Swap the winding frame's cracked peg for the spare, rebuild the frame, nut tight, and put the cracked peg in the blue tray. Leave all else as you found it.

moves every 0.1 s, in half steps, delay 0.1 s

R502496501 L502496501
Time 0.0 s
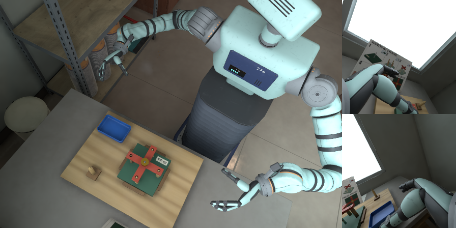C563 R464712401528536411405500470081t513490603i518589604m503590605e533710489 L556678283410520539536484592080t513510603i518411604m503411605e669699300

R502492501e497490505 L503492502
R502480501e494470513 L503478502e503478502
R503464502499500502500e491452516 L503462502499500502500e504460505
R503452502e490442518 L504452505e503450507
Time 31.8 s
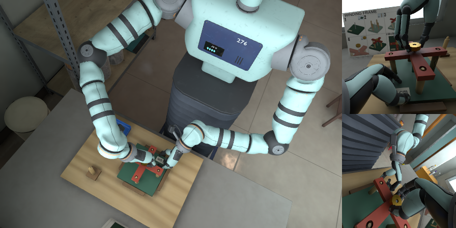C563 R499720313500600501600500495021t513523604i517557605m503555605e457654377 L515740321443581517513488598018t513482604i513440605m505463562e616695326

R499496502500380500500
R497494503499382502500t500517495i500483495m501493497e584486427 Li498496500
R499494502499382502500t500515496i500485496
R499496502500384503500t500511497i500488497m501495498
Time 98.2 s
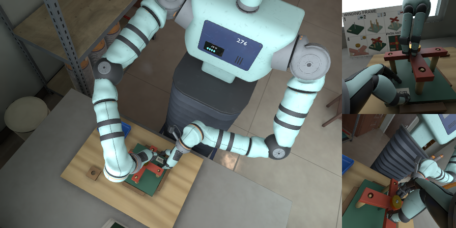C563 R499721313502600499573499568043t512512604i517566605m504567605e472654362 L515740320444581518513487598018t513482604i513440605m505463563e615691321

R500496500500388506500
R500496500499388504500
R498496499499386504500e520492489
R498496499499386504500t500506500i501495500m500495500
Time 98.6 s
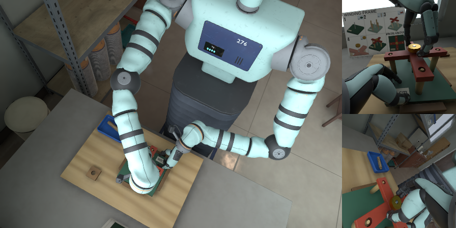C563 R499721313502600500496500600043t512512604i517566605m504567605e484653354 L515740321444581518513487598018t513482604i513440606m505463563e615691321

R500496500500388503500t500511500i501490500m500490500
R500498503499388502500t500512500i500489500m500488500
R500498500499388502500t501507499i500496499m500498499
R500498500499412502500t501517495i499491497m500497498
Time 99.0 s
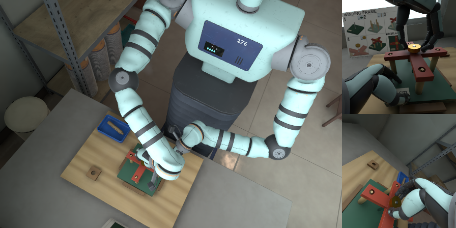C563 R499721313500600500414500551025t513520605i518557605m504557605e479656359 L515740321444581518513487598018t513482604i513440606m505463563e615691321

R500498503500456500500t502527489i499485494m500494497 Li499495500
R499498502500510500500t501530488i499482494m500491497
R497498503500564500500t501529488i499481494m500491498
R497498503500596500500m500490497 Li498495500
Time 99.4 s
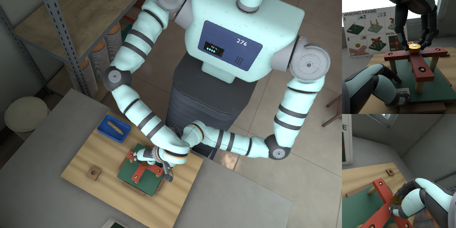C563 R499721312500600500406500535021t514523604i517555604m503557604e479656358 L515740320444581518513487598018t513482604i513440605m505463563e615691321

R499498504500608500500t501530487i500482493
R500498506500608500500
R500498506500606500500 Li498494500
R502498504500606500500
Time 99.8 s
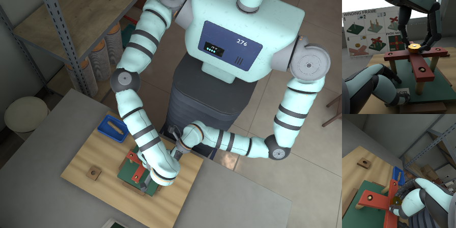C563 R499721312500600500451500587020t514523604i518554604m503556604e484652354 L515740320444581518513487598018t513482604i513440605m505463563e615691321

R502498504500606500500
R503496503500606500500
R503498503500604500500 Li499495501
R502498501498604499500e438518544
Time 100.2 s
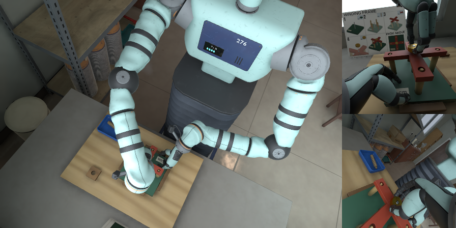C563 R499721313500600500531500595020t513523604i519554604m503556604e481651355 L515740321444581518513487598018t513482604i512439604m505463563e615691321

R502498501498604499500
R503498500500606500500 Li499496501
R503498500500606500500
R501498498498604499500
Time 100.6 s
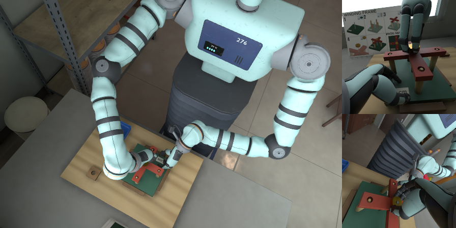C563 R499721313499600501594501533020t512523604i519554604m503557604e462655371 L515740321444581518513487598019t513482604i512438605m505463563e615691321

R501498498498604499500e439492571 Li499497501
R500496497498598499500
R498498499498582499500
R497498497497572500500i497483494m501488496 Li499498501
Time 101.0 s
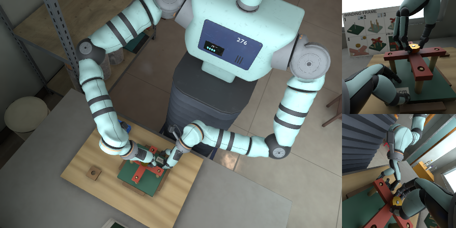C563 R500721314500600501591501459020t511524604i520554604m503558605e451652384 L515740321444581517513488598019t513482604i513438606m505463563e615691321

R497498497499568502500
R497498497500568500500
R495498496500566500500t507529488m500487495 Li499498500
R494498495499554502500
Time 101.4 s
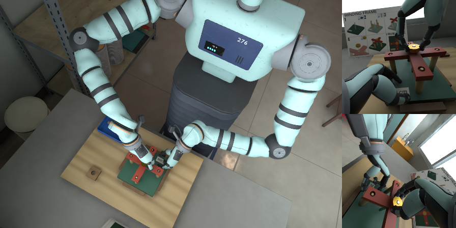C563 R500721314500600501563500422020t509524603i518554605m504558605e448648386 L515740321444581518513488598018t513482604i513439606m505463563e614691321

R491496495497528503500t510528489i499485494m500487495
Rt510526490i499486495m500488495
Rt510525490i499488495m500489495 Li499498499
R491498495500502503500t510524491i499489496 Li498498499
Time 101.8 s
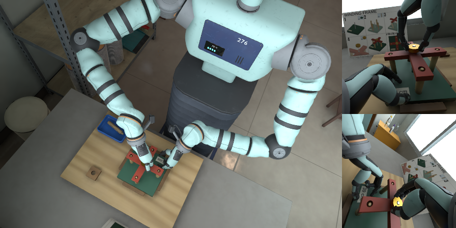C563 R501721314501600500542499409020t508524604i518553605m504558605e448651389 L515740321444581518513488598018t513482604i513439606m505463563e614691321

Rt510523492m500489496
Rt510526490i499488496
R491498498500496503500t506515496i499493498m500493498
R491498498500486503500t500501500i499499500m500499500 Li499499500
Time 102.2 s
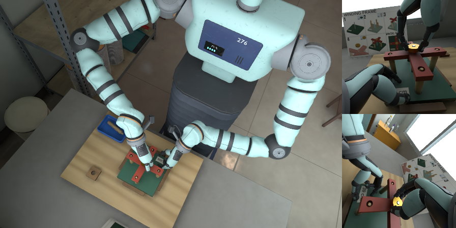C563 R501721313501600500542500409020t510523604i519553604m504558605e448651389 L515740321444581518513487598018t513482604i513438605m505463563e614691321

R493498496499482504500t499499500i499501500m500501500
Rt499499500i499501500m500502500
Rt499499499i500501499 Li499499501
Rt499498499i500502499m500503499
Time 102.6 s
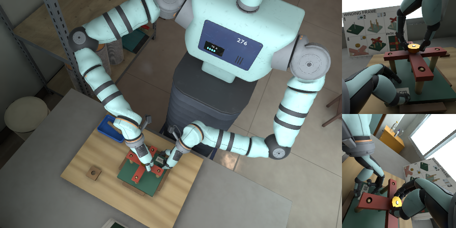C563 R500721313501600500551500414025t510521604i519556605m504559605e448648387 L515740320444581518513487598018t513482604i513439605m505463563e614691321

R494490500t500491500i500508500m500508500 L509496502t500506500i499492501
R497470500500502500500t502486500i499515500m499513500 L524478502t500510500i499486500
R497460503500522500500t503489501i498516500m499509501 L537462503i499486499
R493464508502558501500t502494500i499508500m499504500 L544456498i500495499
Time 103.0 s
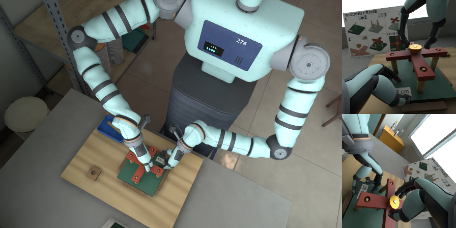C563 R499718313501600500550499413040t510513604i519564605m504567605e447647388 L517738320444581518513487598026t513486604i512432606m505463563e617691320

R489468509502586501500t501499500i500501500 L551454493496496499500i501501500e543488487
R488468508500596503500t501500500m500499500 L561450487492490501500i501503500e549490492
R482470508497596500500i500498500 L568446479490486499500e557492499
R474472515495592496500 L569444475490486499500e556490503
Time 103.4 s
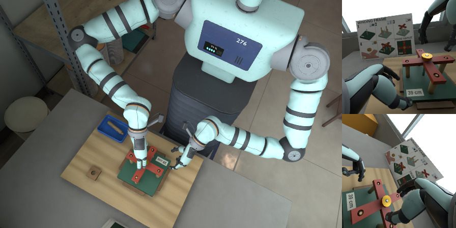C563 R497711314501600501494501400052t512508604i518572605m503571605e447651390 L528728319443581513509490599033t513492604i512428605m505463563e628689319

R459474526489580488500 L568446477489486501500i500501500e558496516
R438480542477562478500 L568446477489484501500e559504530
R419484554468550470500 L555456482490488499500e544502522
R414486560465544467500 L526476494
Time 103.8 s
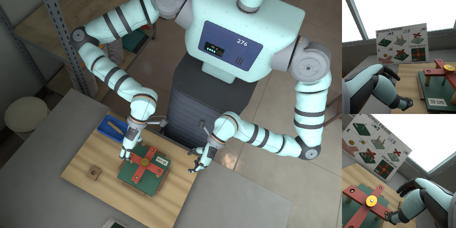C563 R485705321513598484435496424051t513508604i518571605m503571605e444653404 L545715312442582500497498600033t513492604i513429605m505463563e643688323

R412490559465542467500
R414490558466542466500 L500498500500498500500
R434492546473534474500
R469494524486516488500e500482540
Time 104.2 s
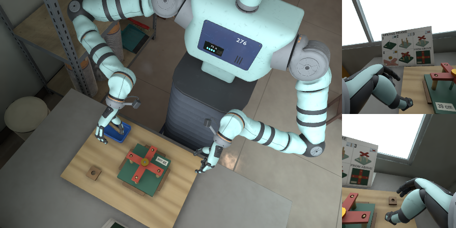C563 R469702331525586456415498447051t513508604i518571605m503571605e441650425 L547714311443582498496500600033t513492604i513429605m505463563e644688323

R495498506497504497500
hold
hold
hold
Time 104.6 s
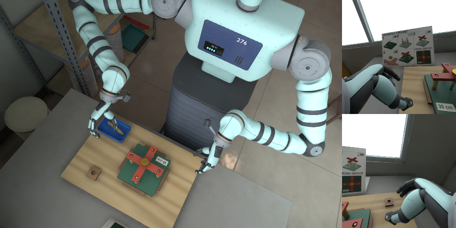C563 R465702334527582449411500454051t513508604i518571605m503571605e441647430 L547714311443582498495500600033t513492604i513429605m505463563e644688323

hold
L499498504
hold
hold
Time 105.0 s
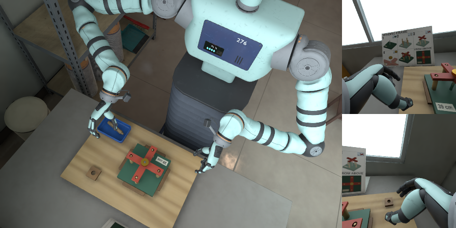C563 R465702334527582449411500454051t513508604i518571605m503571605e441647431 L547714311443582498495500600033t513492604i513429605m505463563e644688323

hold
hold
hold
hold
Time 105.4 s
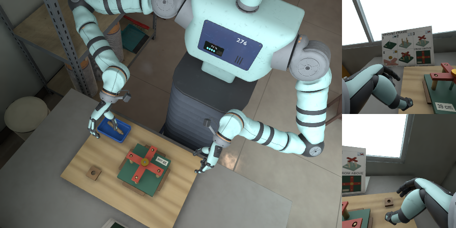C563 R465702334527582449411500454051t513508604i518571605m503571605e441647431 L547714311443582498495500600033t513492604i513429605m505463563e644688323

hold
hold
hold
hold
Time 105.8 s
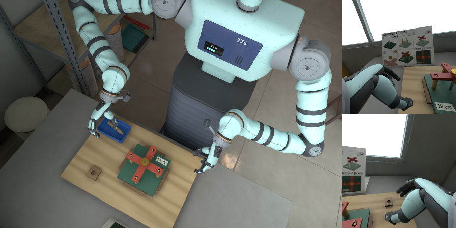C563 R465702334527582449411500454051t513508604i518571605m503571605e441647431 L547714311443582498495500600033t513492604i513429605m505463563e644688323

done
